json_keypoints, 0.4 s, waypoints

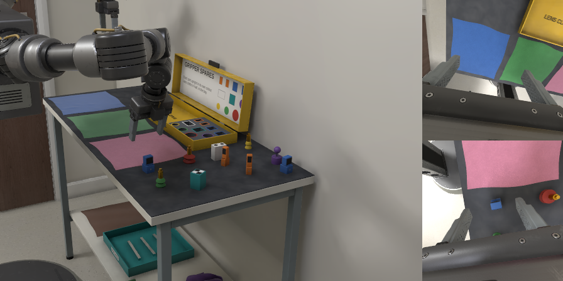R 369 -354 921, -3 34 -94, 100 7 0, 79. L 541 330 1093, 0 0 -100, 0 -100 0, 110. Base. Camera -215 -1605 1436, 50 78 -36, 85 -53 2
{"right": {"points": [372.2, -394.5, 1033.3, 319.8, -357.0, 920.7, 418.5, -350.1, 920.5]}, "left": {"points": [540.6, 329.7, 1212.9, 540.5, 264.6, 1092.9, 540.6, 394.6, 1092.8]}, "base": [0.0, 0.0, 0.000]}

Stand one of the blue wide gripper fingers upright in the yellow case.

{"right": {"points": [375.8, -396.1, 956.1, 337.9, -357.7, 843.3, 407.6, -352.7, 843.2]}, "left": {"points": [540.8, 329.6, 1212.7, 540.8, 264.6, 1092.7, 540.8, 394.6, 1092.7]}}
